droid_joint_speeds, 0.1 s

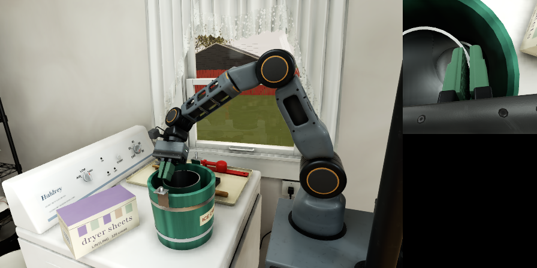R joints -1 18 106 48 67 63, 506 135 184, -4 68 -73, 100 6 0, 5. Torso joints 548. Base. Camera 138 698 525, 38 -87 -31, -92 -39 -4

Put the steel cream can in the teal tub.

[-0.04, -0.01, 0.02, -0.01, -0.10, -0.02, 0.71, 0.000, 0.000, 0.000, 0.00]
